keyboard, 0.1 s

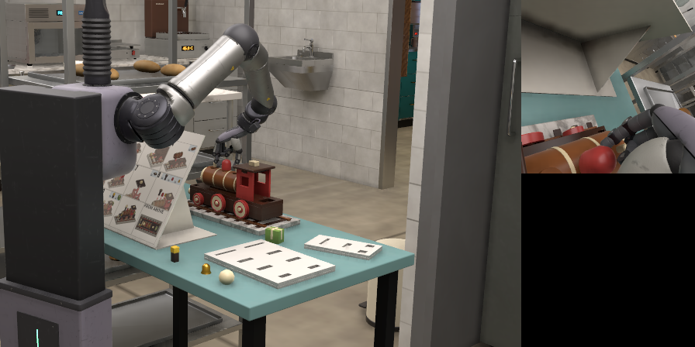R -83 470 2166, -2 100 0, -97 -2 25, 21, tips 13 16 104, 13 63 105, 5 36 61, -9 34 54. Base. Camera 615, 1 22 97, 100 -2 0

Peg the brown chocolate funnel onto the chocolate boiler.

> r5
